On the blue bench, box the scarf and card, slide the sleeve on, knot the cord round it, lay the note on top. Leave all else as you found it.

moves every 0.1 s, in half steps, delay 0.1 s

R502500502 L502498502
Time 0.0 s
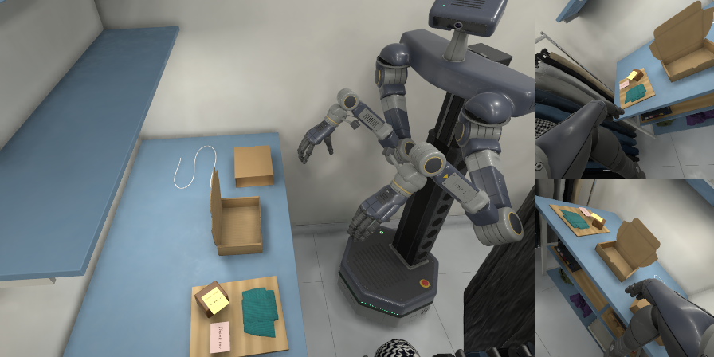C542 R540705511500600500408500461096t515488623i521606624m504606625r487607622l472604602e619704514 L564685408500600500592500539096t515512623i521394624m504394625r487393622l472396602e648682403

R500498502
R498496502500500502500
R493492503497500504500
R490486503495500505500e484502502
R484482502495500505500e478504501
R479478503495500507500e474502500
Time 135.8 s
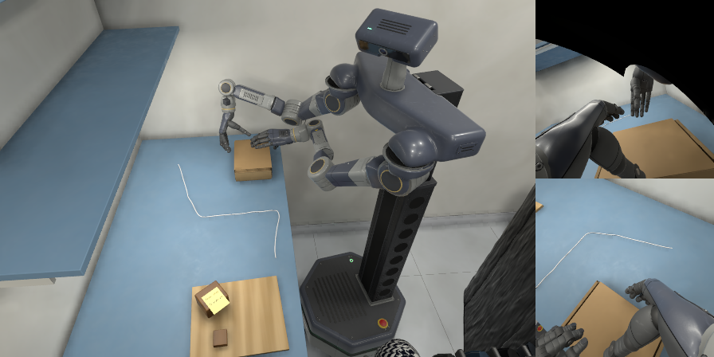C542 R459722560560576474420553472096t516488623i521605624m504604625r487603623l472599605e521696575 L488723556440576526580553527096t515512623i521394624m504394625r488393622l473399604e542694472

hold
hold
hold
hold
hold
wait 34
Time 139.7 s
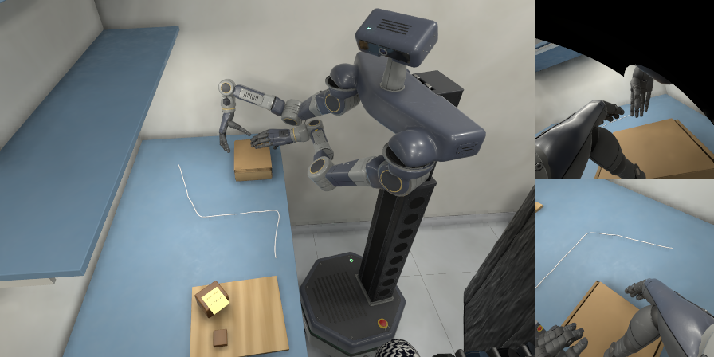C542 R459722560560576474420553472096t515488623i521605624m504606626r487607622l472604602e521696575 L488723556440576526580553527096t515512623i521394624m504394625r488393622l472397603e542694472

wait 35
R502514498 L502516498
R502532498 L500536500
R504550501 L498556500
R506560501 L496564499
R512552500 L490550497
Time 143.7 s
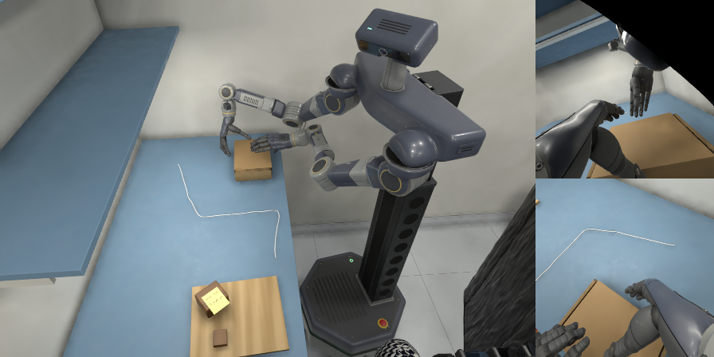C542 R459729560560576474420553472096t515488623i521605624m504606626r487607622l472604602e522698574 L487731557440576526580554527096t515512623i521394624m504394625r488393622l472397603e545695473

R518534501 L484528496
R520516499 L482510495
R520502499 L486498496
R516492500 L492490497
R510488499 L498486498t500497501
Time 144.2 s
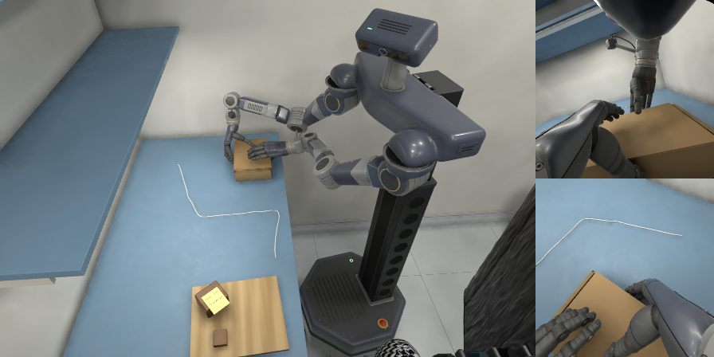C542 R463738561559576474420553473096t515488623i521606624m504608625r487607622l472604602e527703572 L483738556441576526580553527096t515515622i521394624m504394625r488393622l472397603e547695475

R506488499 L499484496t500494502
R504486499m500497500 L499484496
R505488497i500498501 L501486496t501492503
R505490497m500496500 L501488496t501491503
Rm500496501 Lt501490503
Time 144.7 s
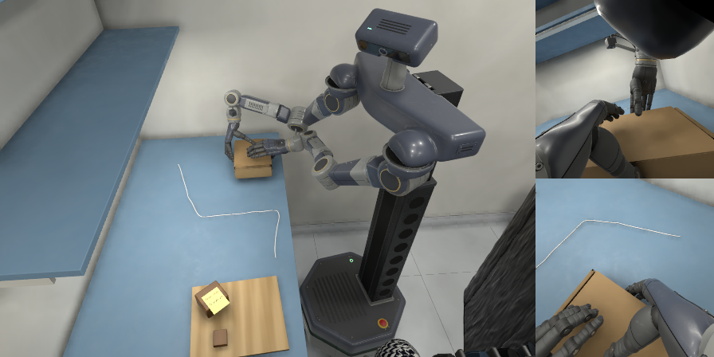C542 R463735561559576474420553473096t515487623i521607624m504608625r487607621l472604602e527703573 L483735557441576526580553527096t515517621i521394624m504394625r488393622l472397603e546695474

Ri500497501 Lt501490503
Ri500496501m500495501 Lt501490503
Rm500494501 Lt501489503
Ri500496502
Rm500494501 Lt501489503
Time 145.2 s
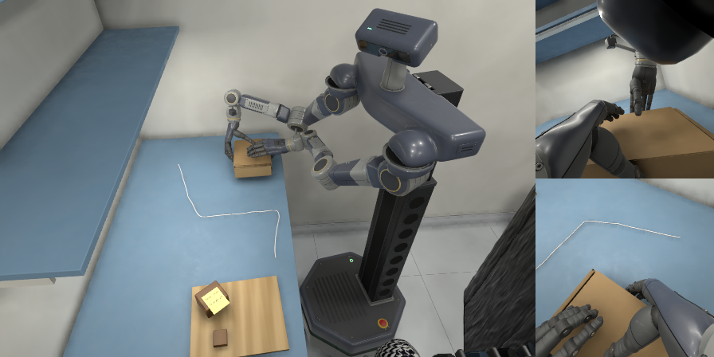C542 R463735561559576473420553473096t515487623i521607623m504608625r487607621l472604602e527703573 L483735557441576526580553527096t515515622i521394624m504394625r488393622l472397603e545695474

R505498493i500495502 L497496490t501489503
R501498476m500493501 L493496475t501489503
R496498455i500494502e491500493 L486496454
R491498434 L481496433t501490502
R487498421500498498500m501493502 L479496418502498502500t501491502e467530423
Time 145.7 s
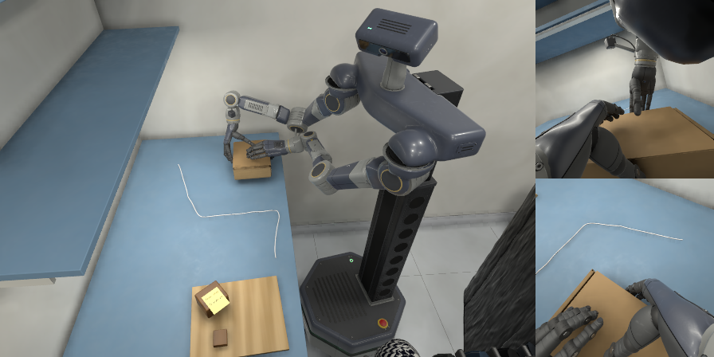C542 R462735556559576473419552473096t515487623i521607624m504608625r487607621l472604602e526704572 L482735552441576526581553527096t515514622i521394624m504394625r488393622l472397603e542697468

R487498417 L478496414502496502500t500492502e471528421
R487498417 L478496416t500493501
R489498418m500493501 L478498416t500494501
R489498420500498498500i500495502 L478496416t500495501
R489498418m500492501 L478496416
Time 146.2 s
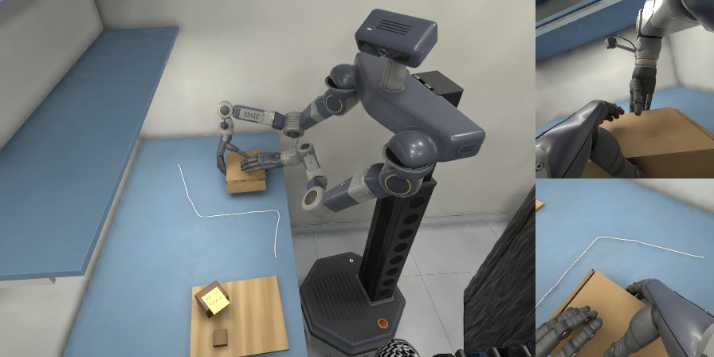C542 R457735535559577474420553472096t515488623i521606624m504607625r487607621l472604602e521705565 L477735531441576527581552528096t515512622i521394624m504394625r488393622l472397603e536706446

R487498417i500494502 L478496416500496502500t500495501
R487498417 L478496416e508516430
R487498417 L478496416e512512429
R489498418498498498500 L478496416e520514432
R489498418i500496501 L478496416e525514435
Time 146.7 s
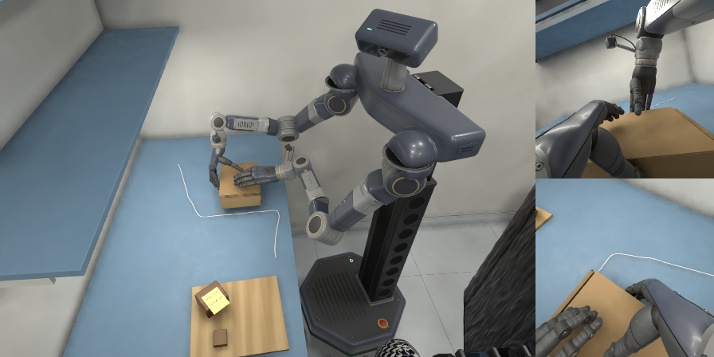C542 R451734513559577474420553472096t515488623i521605625m504606626r487607621l472604602e513704556 L472735509441577526580552528096t515514622i521394624m504394625r488393622l472397603e539712426

R489498418500498498500 L478496414e529512437
R490498416i500497501m500494500 L478496414499496504500e531510440
R490500416 L478496414
R491502422500498500500 L479498420
R493506432i499498500m500495500 L481502433
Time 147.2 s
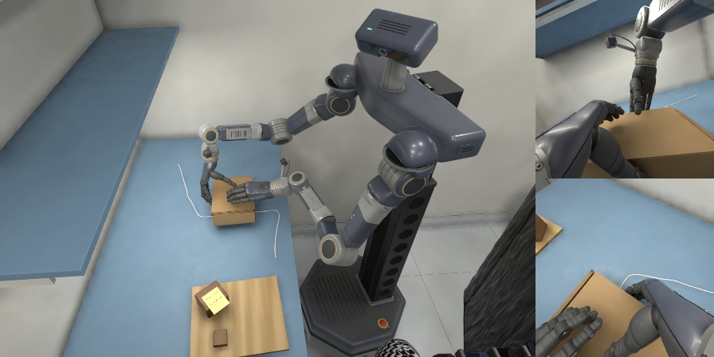C542 R446734491560576475420553471096t515488623i521604625m504605625r487607621l472604602e505700546 L467735487441576526580553529096t515514622i521394624m504394625r488393622l472397603e548716409

R497510451500498498500 L487508450
R502510474m500495501 L492510473
R507510493m500496501 L495506489
Ri500499500 L497500495
hold
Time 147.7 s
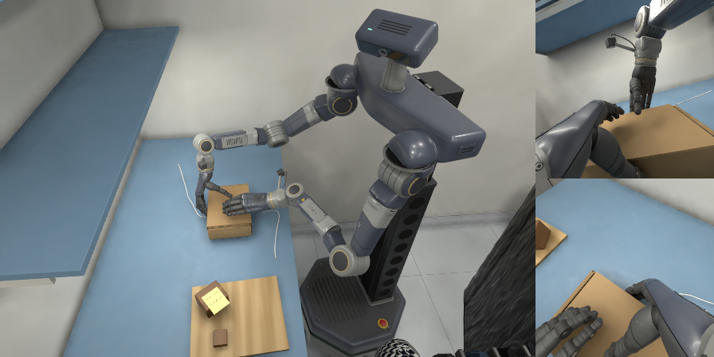C542 R444737480559577475420552470096t515488623i521604625m504605625r487607621l472604602e502698539 L464738477440576526580553529096t515514622i521394624m504394625r488393622l472397603e554717402

L497498495
Rm500497501
Ri501500500
hold
R504502499m500497501 L501498496t499494501
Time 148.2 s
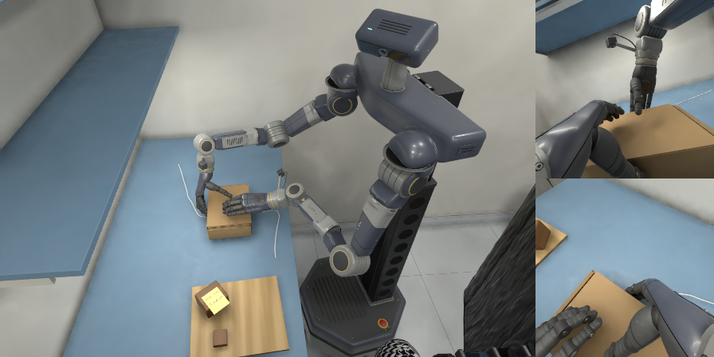C542 R444737481559577475420552470096t515488623i521605624m504606625r487607621l472604602e502698539 L464738477440576526580553529096t515514622i521394624m504394625r488393622l472397603e554717402

R498502498 L507498497e496498497
R493500495i499501500 L512500500500498502500
R486494496m500499500e483478492 L518494501t500496501
R488462498m500502500e480470497 L516464500
R494428497m500503499e480466501 L512432500t500502501
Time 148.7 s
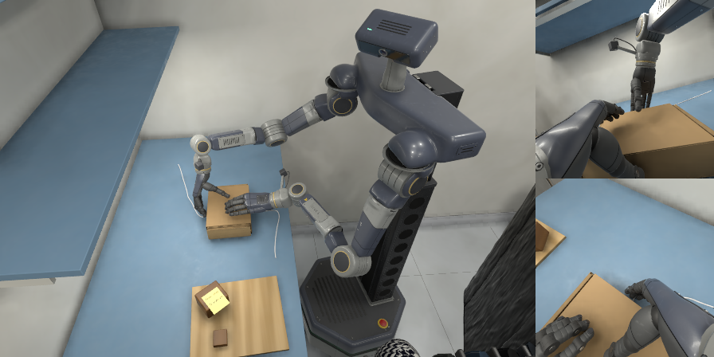C542 R441736480560576476421553470096t515488623i521605624m504603626r487607621l472604602e500696538 L467737477440576525579553530096t515508623i521394624m504394625r488393622l472397603e555718402

R500426498 L508428499t500504500
R502442500 L504442501
R502466500m500501500 L502468500
L502488500t501501500
hold
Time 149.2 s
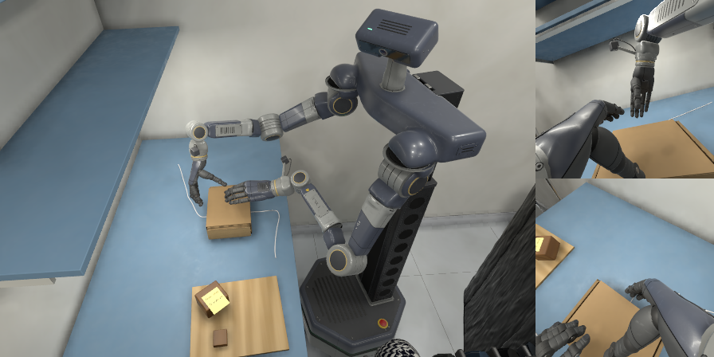C542 R440722480560576476421553470096t515488623i521605624m504606625r487607621l472604602e496690539 L468723477440576525579553530096t514512623i521394624m504394625r488393622l472397603e552716402

L502500500500500500500
hold
L502498498
L502498498
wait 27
Li499500500m500505500r500501500
Li498500500m500529496r500518501l500505502
Li496500500m501554477r500548490l502530505
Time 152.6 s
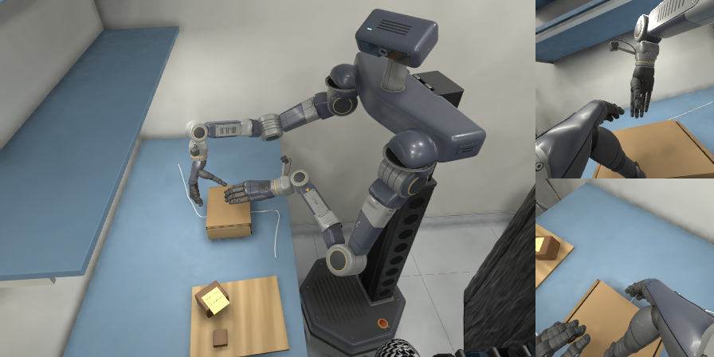C542 R440722480560576476421553470096t515488623i521605624m504606625r487607621l472604602e496690539 L468722477440576525579553530096t515512623i521394624m504395625r488393622l472397603e551716402

Li495500500m502553460r502563461l506558488
Lm503532455r502545449l506557460
Lm502511470r502519461l504532452
Lr501502480l501507469
Ll500499489
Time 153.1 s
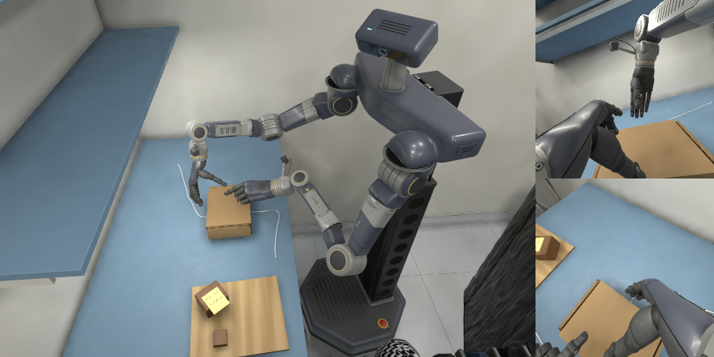C542 R440722480560576476421553470096t515488623i521605624m504606625r487607621l472604602e496690539 L468722477440576525579553530072t515512623i515394624m506456578r490460575l479463572e551716402

Lr500500495l500499497
Rl501499501 Ll501500498
Ri499500500m500490500r500496501 Ll500499499
Ri497500500m500465493r500477499l501489505
Ri496500499m501445471r501442481l504458503
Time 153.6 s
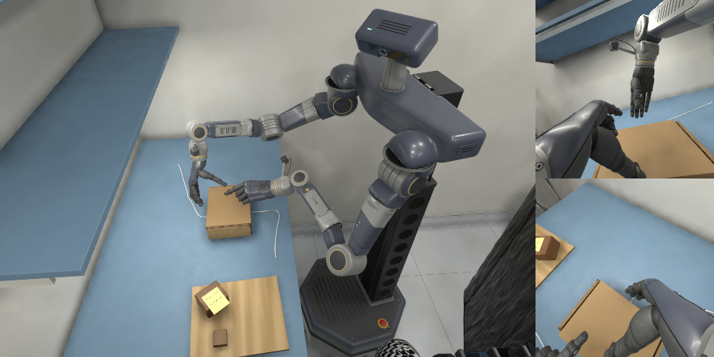C542 R440722480560576476421553470096t515488623i521606624m504604625r487606622l472604603e496690539 L468722477440576525579553530072t515512623i515394624m507456574r490460567l479461560e551716402

Ri496500499m502450457r502440456l507438480
Rm502472461r503462450l505449456
Rr502488466l504477458
Rm500497491l500497477
Rm500500495r500500497l501500494
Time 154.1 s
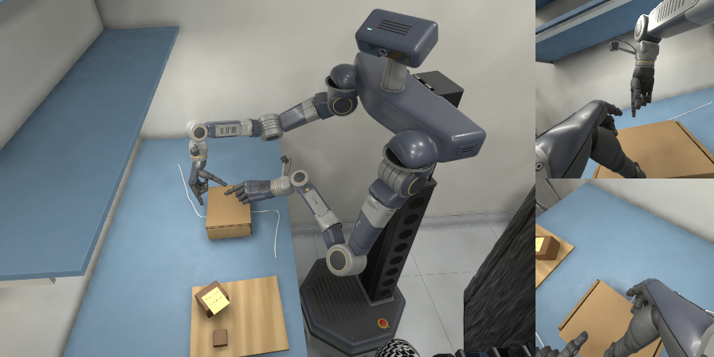C542 R440722480560576476421553470070t515488623i516602625m506543580r490541573l478538569e496690539 L468722477440576525579553530072t515512623i515394624m507456574r490460567l478461560e551716402

Rm500501496r500500498l501500498
Rt500505501i499499500r500500496l500501496 Lt500498500i500505501
R494500511501502504500t500515501i499491500 L507500493497502495500t500490501i500516501
R484500528505504509500t500516499i500490500 L517500482493504491500t500488501i500517497
R469502548508504515500t500514495i500492499 L526502471490508484500t500487499i500514492e508492469
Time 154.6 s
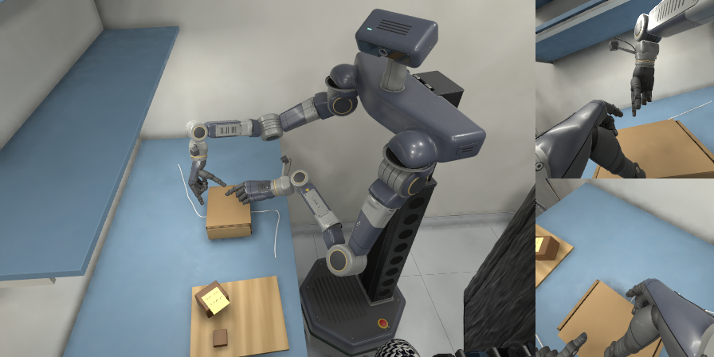C542 R439722481559577476420552471063t515493624i515598626m506544574r490540567l479539560e496690539 L468723476441577524580552529065t516509624i515401625m507456574r490460567l478461560e552716401

R456504565511506520500t500511489i500491490 L534504462487512478500t500488493i501513483e510486459
R451504574513508522500t500511485i500488483 L538504457485512476500t500487486i501511486e510484455
R451504576513508524500t501511487i501490483 L539506455485512476500t500488484i501511491e506480456
R451506576513508524500t501513492i501491490 L538506457485514476500t501488488i501510498e504476456
R449506574513508524500t501510497i502490497 L538506457483514475500t501488494i501511500
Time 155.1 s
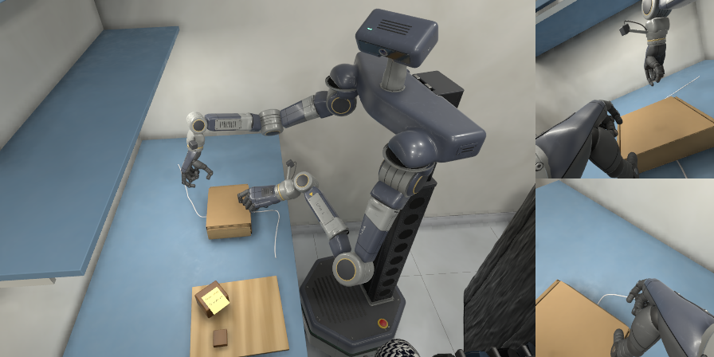C542 R427724499543588481410539481031t516515609i515578610m506544574r490540566l478539560e497688546 L478724466459589519591538515032t516487612i516424608m507456574r490460566l478461560e555712391

R449508574513508524500t501511499i501488500 L538510457485512476500t501490498i501505500
R451510574513508524500t500501499i500498499 L536516459485512476500t501491500i501502500
R453518572511508522500t500495500i500501500 L534526462487510478500t500497499i501505498m500500498r500500498l501500499
R454528568511506522500t500500501i500497500 L531534466488508482500t500502500i500502500m499500500r500500499l501500500e516484470
R456540567509506520500t500501501i500496501 L529540468490508484500t500499500e520486473
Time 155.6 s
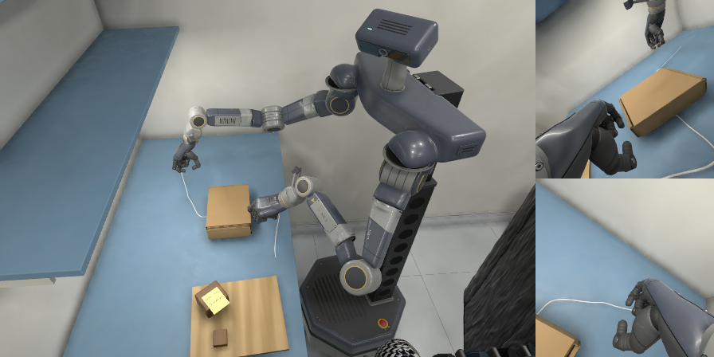C542 R411727520521597489403520491018t517525606i517570607m506544574r490540566l478539560e499688552 L488729454482598510598518499013t517473606i518434607m507456574r490460566l478461560e558707381

R459548563510506518500t500504500i500495500 L527544469492508487500m500500501r500500501e523490477
R459552561510506516500t500504499i500498500 L526546471492506487500i500501500e523492479
R459552561508506515500t500506497i501494497m500500499r500500499l501500499 L526546471492506487500t500493497i501508497m500500498r500500499l500500498e521490481
R464542552506504515500t500499500i500499500r500501500l501500500 L521538477493506489500t500499500i500500501m500500501r500499500l500501500e516492484
R475532537506504513500t501500500i500498500m500499500 L517528482495504491500i499498501m500500501r500499500e510494489
